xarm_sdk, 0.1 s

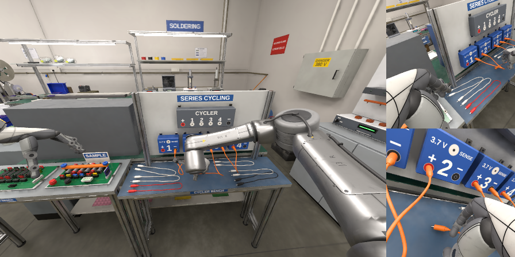R 642 -72 827, 13 7 -99, 84 -54 8, 10, tips 17 32 122, 18 70 124, 7 47 80, -11 43 71. L 513 401 1059, -12 -32 -94, -94 34 1, 104, tips 9 10 133, 25 -112 135, 6 -113 135, -11 -113 131. Base. Camera 146 -5 1340, 90 -7 -44, -8 -100 0
right.set_servo_cartesian([641.8, -71.7, 827.2, 175.6, -7.5, 58.1])
right.set_gripper_position(81)
right.move_thumb(16.7, 32.4, 121.9)
right.move_index(17.9, 69.8, 123.6)
right.move_middle(7.0, 47.0, 79.7)
right.move_ring(-10.7, 43.1, 71.2)
left.set_servo_cartesian([512.6, 400.7, 1059.5, 179.7, -20.0, -109.8])
left.set_gripper_position(850)
left.move_thumb(8.8, 10.0, 133.1)
left.move_index(24.9, -112.4, 134.9)
left.move_middle(6.5, -112.6, 135.3)
left.move_ring(-11.3, -113.3, 131.3)
base.move(0.0, 0.0, 0.0)

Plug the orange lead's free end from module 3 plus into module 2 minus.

right.set_servo_cartesian([655.7, -80.5, 806.2, 175.0, -4.4, 66.1])
right.set_gripper_position(78)
right.move_thumb(17.3, 32.2, 121.9)
right.move_index(17.6, 69.7, 123.6)
right.move_middle(7.0, 46.9, 79.4)
right.move_ring(-10.7, 43.1, 71.3)
left.set_servo_cartesian([512.7, 400.5, 1059.5, 179.7, -20.0, -109.8])
